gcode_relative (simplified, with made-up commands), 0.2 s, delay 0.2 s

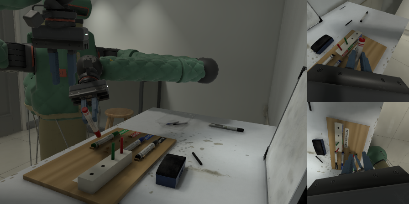R 771 -100 242, -8 4 -100, -47 -88 0, 26. L 718 -27 126, 78 -17 -60, -38 -90 -23, 15. Base. Camera 1359 -172 320, -86 46 -22, 46 89 5

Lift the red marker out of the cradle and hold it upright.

T1 G91 G1 X-5.3 Y6.0 Z-20.2 A0.5 B1.7 C0.3 S26.3
T2 G91 G1 X1.4 Y-8.3 Z-11.7 A-4.8 B-3.9 C-1.5 S0.4
